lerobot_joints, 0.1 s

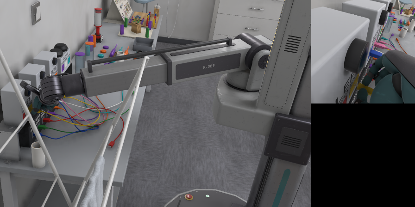R joints -37 82 266 -46 -77 131, 771 365 150, 46 11 -88, 25 -97 1, 0, tips 18 38 103, 19 57 103, 7 32 69, -8 28 64, -17 31 56. Torso joints 701. Base. Camera 51 1366 874, 22 -85 -48, -95 -30 10
{"j1.pos": -37.0, "j2.pos": 82.0, "j3.pos": 266.2, "j4.pos": -46.3, "j5.pos": -77.5, "j6.pos": 130.8, "grip.pos": 0, "thumb_x.pos": 17.9, "thumb_y.pos": 37.5, "thumb_z.pos": 103.5, "index_x.pos": 19.3, "index_y.pos": 57.4, "index_z.pos": 103.4, "middle_x.pos": 6.9, "middle_y.pos": 32.4, "middle_z.pos": 69.3, "ring_x.pos": -8.0, "ring_y.pos": 28.4, "ring_z.pos": 63.7, "little_x.pos": -17.0, "little_y.pos": 30.6, "little_z.pos": 56.0, "t1.pos": 701.5, "forward.pos": 0.0, "left.pos": 0.0, "turn_left.pos": 0.0}

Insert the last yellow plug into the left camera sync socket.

{"j1.pos": -36.9, "j2.pos": 81.9, "j3.pos": 266.6, "j4.pos": -46.2, "j5.pos": -77.4, "j6.pos": 130.7, "grip.pos": 0, "thumb_x.pos": 18.4, "thumb_y.pos": 39.5, "thumb_z.pos": 102.0, "index_x.pos": 19.8, "index_y.pos": 55.9, "index_z.pos": 102.4, "middle_x.pos": 6.9, "middle_y.pos": 32.5, "middle_z.pos": 69.0, "ring_x.pos": -8.7, "ring_y.pos": 28.5, "ring_z.pos": 62.9, "little_x.pos": -16.7, "little_y.pos": 30.8, "little_z.pos": 57.2, "t1.pos": 701.3, "forward.pos": 0.0, "left.pos": 0.0, "turn_left.pos": 0.0}
